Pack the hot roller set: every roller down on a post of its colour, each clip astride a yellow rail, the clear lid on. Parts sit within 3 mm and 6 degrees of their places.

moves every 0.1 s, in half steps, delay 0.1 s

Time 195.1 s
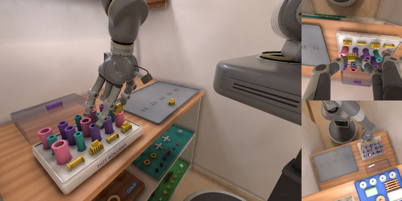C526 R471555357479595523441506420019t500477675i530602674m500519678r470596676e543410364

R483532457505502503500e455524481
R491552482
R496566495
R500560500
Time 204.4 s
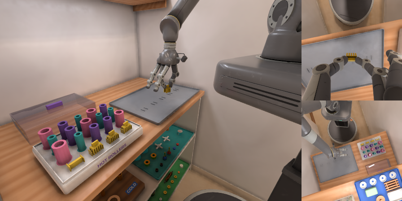C526 R520564431497600494422494438019t500477676i530604672m500519678r470605672e584422410

R414492431492494497500
R415492430492494497500i500496502r500497501
R417492427491494499500
R421492424491494499500r500497501
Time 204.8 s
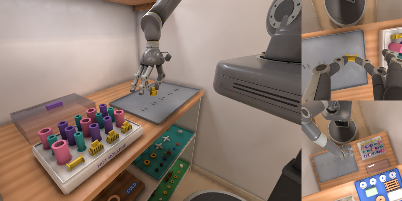C526 R501562416500599488425492435019t500477676i530595675m500519678r470599675e571425411

R423492421492496497500r500496501
R425492418492494497500
R429492416492494497500
R433492413492494497500
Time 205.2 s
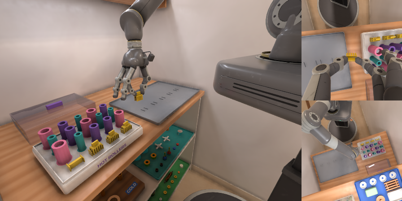C526 R486560400503599483427491432019t500477676i530595676m500519678r470595676e557428410

R436492413491494499500
R437492411491494499500e445528489
R439492408492494497500e442528485
R442492407492494497500
